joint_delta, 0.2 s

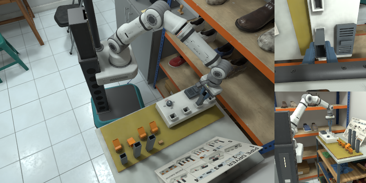R joints 52 34 80 0 66 116, 433 -482 190, -1 0 -100, -21 98 0, 21. Torso joints 450. Base. Camera -71 -888 1044, 15 51 -84, 97 -26 2

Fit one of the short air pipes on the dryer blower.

R500500500500500500512 B500500500
